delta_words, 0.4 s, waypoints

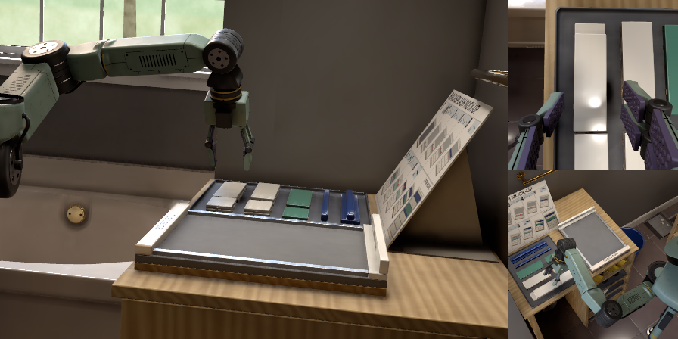R -33 263 1472, 10 92 39, 99 -5 -14, 61. Base. Camera 360, 1 19 98, 100 -7 0

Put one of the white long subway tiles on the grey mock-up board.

R right 2 down 22 away 32 tipaway 0
